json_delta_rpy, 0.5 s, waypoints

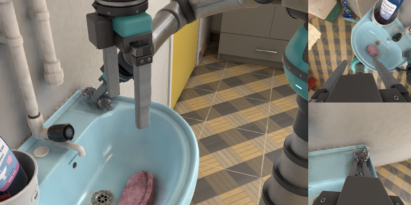R 364 -435 858, 27 -59 -76, -91 -41 -1, 14. L 461 -38 1099, 0 0 -100, 0 -100 0, 80. Camera 628 317 1365, -42 -71 -56, -86 51 0

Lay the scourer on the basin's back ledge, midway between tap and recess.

{"right": {"position": {"x": -9.3, "y": 7.9, "z": -16.0}, "rotation": {"roll": 1.7, "pitch": 0.7, "yaw": -7.5}, "grip": 0.13}, "left": {"position": {"x": 0.2, "y": 0.2, "z": 0.0}}}
